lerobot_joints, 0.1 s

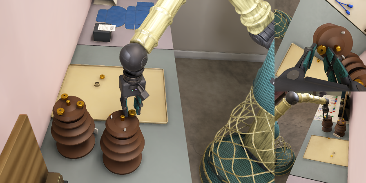R joints 135 12 26 81 -30 -63 -51, 861 -139 1065, 0 0 -100, 97 -23 0, 33. Torso joints 602. Base. Camera 1189 420 1765, -39 -62 -69, -87 49 5
{"j1.pos": 135.0, "j2.pos": 12.1, "j3.pos": 25.8, "j4.pos": 81.1, "j5.pos": -29.9, "j6.pos": -62.7, "j7.pos": -50.8, "grip.pos": 30, "t1.pos": 601.6, "forward.pos": 0.0, "left.pos": 0.0, "turn_left.pos": 0.0}

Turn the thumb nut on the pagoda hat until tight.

{"j1.pos": 132.2, "j2.pos": 15.6, "j3.pos": 31.9, "j4.pos": 79.8, "j5.pos": -36.7, "j6.pos": -65.8, "j7.pos": -75.5, "grip.pos": 30, "t1.pos": 602.3, "forward.pos": 0.0, "left.pos": 0.0, "turn_left.pos": 0.0}
